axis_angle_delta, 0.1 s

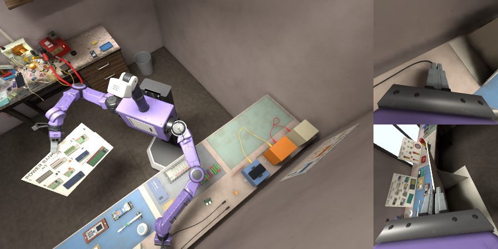R 485 -370 390, 81 9 -58, -27 -82 -50, 7. L 735 408 67, 64 22 -74, 32 -95 0, 2. Base. Camera 458 510 1363, -38 -21 -90, -39 92 -5

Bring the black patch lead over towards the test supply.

right position: -0.1 0.0 0.1; rotation: 0.89 -0.46 -0.06 0.2; gripper: 0.0
left position: -2.4 1.8 5.6; rotation: 0.20 -0.98 0.00 1.4; gripper: 0.0
base: 0.0 0.0 0.0
